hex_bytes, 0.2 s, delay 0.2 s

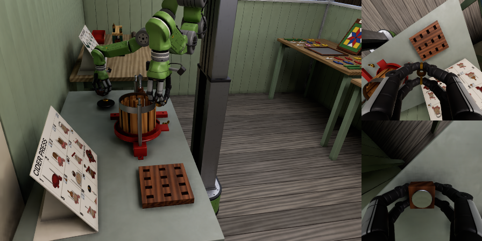R -473 743 1695, 0 100 0, 87 0 -49, 44, tips 18 -30 146, 18 31 146, -18 31 146, -18 -30 146. L -54 421 907, 0 100 1, -35 0 -94, 0, tips 18 7 147, 18 -8 147, -18 -8 146, -18 7 146. Base. Camera 765, 3 48 88, 100 -6 0

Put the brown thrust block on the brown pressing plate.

7BA8347147FC8037BAC48800800800800800800800800800800800800800800800800800800FFF800800800800800800800800800800800800800800800
